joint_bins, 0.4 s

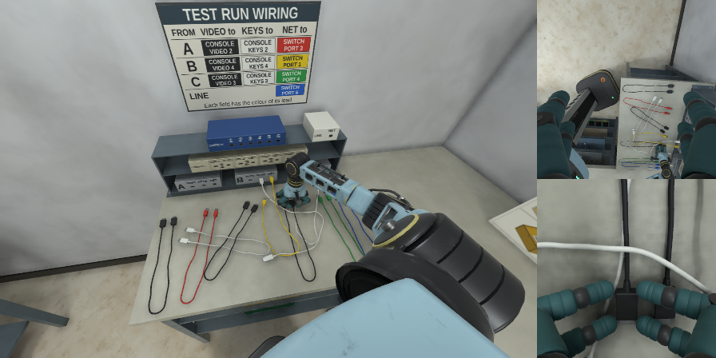R joints 16 49 -18 79 51 -85 -54, 449 -436 -5, 0 1 -100, 53 85 1, 17, tips 19 -18 108, 19 16 107, -19 16 107, -19 -17 108. L joints 148 17 -146 41 -33 115 -17, 499 278 574, 0 0 -100, 91 -43 0, 112, tips 19 66 131, 19 -66 131, -19 -66 131, -19 66 131. Torso joints 765. Base. Head -38 45. Camera 116 -50 648, 56 -44 -71, -62 -79 0

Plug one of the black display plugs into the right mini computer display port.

117 132 131 142 129 128 136 61 128 128 128 128 129 129 128 130 130 128 126 129 129 129 128 129 128 128 128 255 128 128 128 128 128 128 128 128 128 128 128 128 128 128 128 128 128 128
